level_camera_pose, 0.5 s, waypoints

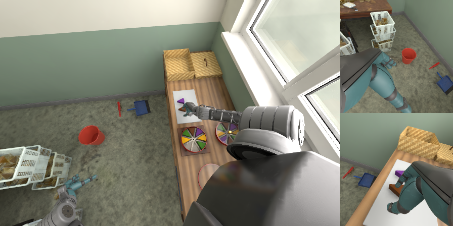R 108 825 403, -37 93 -4, -12 0 99, 27, tips 15 17 125, 15 76 126, 6 43 74, -10 41 65. L -424 679 -33, 23 81 55, 96 -29 2, 96, tips 15 12 123, 21 -106 124, 4 -106 125, -13 -107 122. Base. Camera 909, 0 90 43, 100 0 0
R527706351463593496488500599027t500500500i500500500m500500500r500500500 L394670242523581555596471502096t500500500i500500500m500500500r500500500 B500500500

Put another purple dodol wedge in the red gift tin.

R526711383443582493488500599027
